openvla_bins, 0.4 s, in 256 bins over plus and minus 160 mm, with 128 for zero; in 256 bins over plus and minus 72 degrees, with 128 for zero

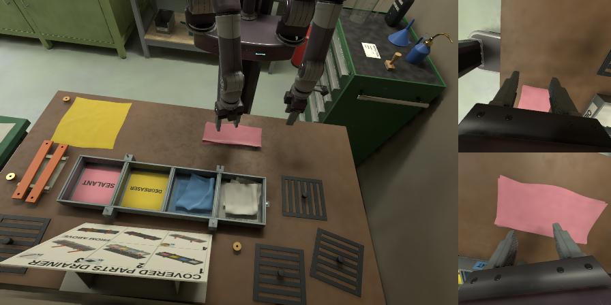R -9 -109 919, -8 53 84, 94 -23 24, 64. L 241 -145 921, -8 53 85, -8 84 -53, 55. Base. Camera 812, 8 -53 -85

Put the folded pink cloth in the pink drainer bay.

144 125 131 126 143 151 185 138 116 132 128 128 128 148 128 128 128
